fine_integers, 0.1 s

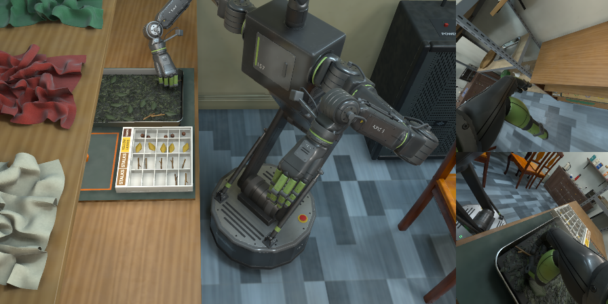R 216 -399 26, 1 2 -100, 24 97 2, 0, tips 17 37 106, 19 53 107, 6 44 71, -10 41 63, -21 39 57. L 462 374 385, 0 0 -100, -100 0 0, 96, tips 15 12 123, 21 -106 124, 4 -106 125, -13 -107 122, -28 -104 102. Base. Camera 1019 697 1231, -47 -44 -77, -72 69 5
21563,-39902,2602,3764,31079,326,0,1745,3670,10552,1900,5296,10747,631,4359,7088,-984,4057,6269,-2098,3919,5666,46173,37438,38503,22215,-22202,-35,9600,1507,1198,12309,2108,-10566,12423,399,-10620,12530,-1253,-10689,12154,-2814,-10438,10222,0,0,0

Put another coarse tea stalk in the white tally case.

21956,-39491,3140,2853,31143,364,5,1772,3884,10468,1947,5069,10628,629,4361,6859,-987,4063,6037,-2102,3969,5472,46161,37464,38499,22208,-22193,-54,9600,1507,1198,12309,2108,-10566,12424,399,-10620,12530,-1253,-10689,12155,-2814,-10438,10222,2,20,-1
